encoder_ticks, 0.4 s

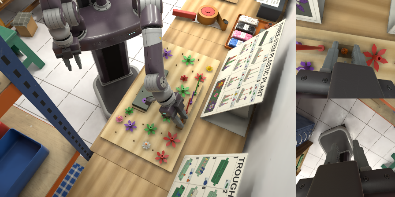R joints 14 -14 10 145 1 31 -4, 270 -239 134, 14 -3 -99, -19 -98 0, 32. L joints -21 52 16 56 -42 44 85, 655 69 47, 45 33 -83, 59 -81 0, 31. Torso joints 646. Camera 937 -208 873, -46 21 -87, 43 90 -1
2205,1886,2165,3694,2056,2400,2007,32,1806,2637,2228,2690,1568,2553,3020,31,646

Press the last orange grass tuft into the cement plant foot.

2205,1886,2165,3694,2056,2400,2007,32,1805,2638,2227,2689,1568,2553,3019,1,646
